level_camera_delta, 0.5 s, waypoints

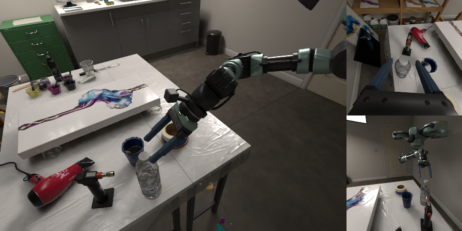R -73 383 309, -72 66 -22, -30 0 96, 64. Camera 1349, -2 66 75, 100 4 0

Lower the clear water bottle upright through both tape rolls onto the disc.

R478526494500500499500
